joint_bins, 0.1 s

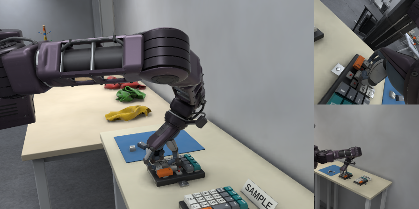R joints 100 46 -128 98 123 -77 -128, 384 -210 25, 8 -2 -100, -96 25 -8, 17, tips 15 21 89, 13 64 93, 5 37 59, -8 34 52, -18 34 47. Torso joints 671. Base. Camera -20 -859 428, 50 82 -29, 85 -53 -4

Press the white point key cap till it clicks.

128 127 126 127 129 130 127 5 128 128 128 129 127 127 128 128 128 128 128 128 128 128 128 128 128 128 128
